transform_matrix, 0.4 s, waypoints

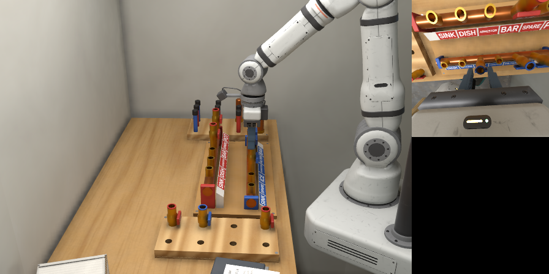R 391 100 146, 0 0 -100, 54 -84 0, 33. Base. Camera -246 1136 749, 55 -71 -43, -80 -61 -2
matrix: 0.844 0.536 0.003 0.391 0.536 -0.844 0.003 0.100 0.004 -0.001 -1.000 0.146; gripper: 0.033
base: 0.000 0.000 0.000

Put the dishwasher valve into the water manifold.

matrix: 0.844 0.536 0.002 0.397 0.536 -0.844 0.004 0.154 0.003 -0.002 -1.000 0.205
